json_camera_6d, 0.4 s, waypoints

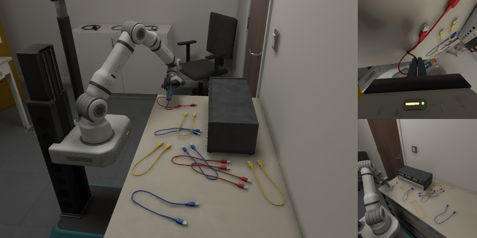R -54 -114 1552, -13 90 -42, 74 -19 -64, 3. Base. Camera 745, -1 -86 -51
{"arm": {"position": [-0.054, -0.114, 1.552], "rotation": [0.655, 0.394, 0.644, 0.744, -0.188, -0.642], "gripper": 0.003}, "base": [0.000, 0.000, 0.000]}

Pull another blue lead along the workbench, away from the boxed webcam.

{"arm": {"position": [-0.054, -0.114, 1.552], "rotation": [0.682, 0.401, 0.612, 0.715, -0.191, -0.672], "gripper": 0.000}, "base": [0.000, 0.000, 0.000]}
